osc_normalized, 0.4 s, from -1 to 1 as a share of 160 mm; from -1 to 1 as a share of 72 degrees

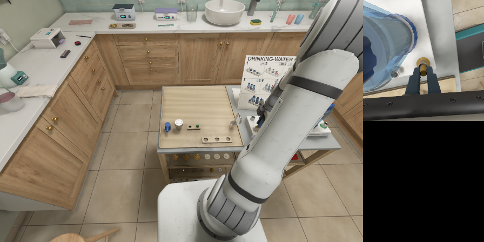R 405 -288 90, 0 1 -100, -97 23 0, 12. Base. Camera -3 143 703, 60 -6 -80, -10 -100 0

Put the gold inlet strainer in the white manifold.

[0.001, -0.001, -0.094, 0.000, 0.000, 0.000, 0.87, 0.000, 0.000, 0.000]
